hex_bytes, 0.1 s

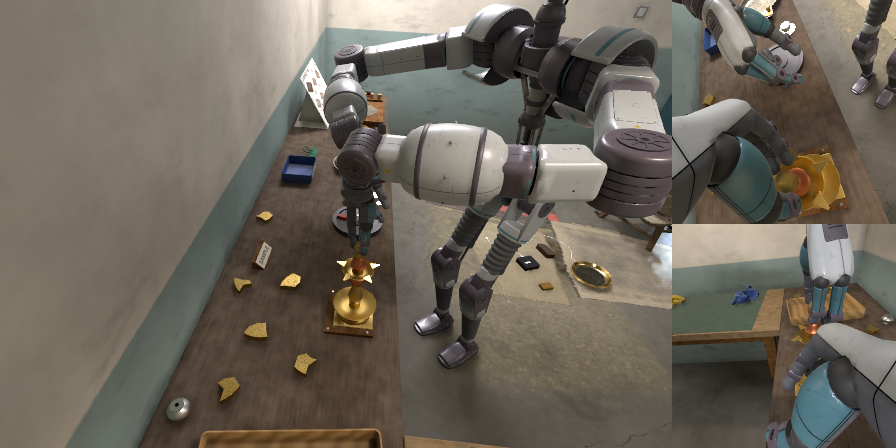R 157 616 868, 56 81 -18, -31 0 -95, 29, tips 21 24 153, 22 92 155, 9 54 93. L 82 581 676, 6 93 -37, 13 -37 -92, 35, tips 22 -30 153, 34 -86 154, 9 -85 155. Base. Camera 839, 2 61 79, 100 -4 0

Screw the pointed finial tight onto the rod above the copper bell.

800800800800800800C228008008008008008008008008007F17FC7F48088EA5C4B3E800800800800800800800800800800800800
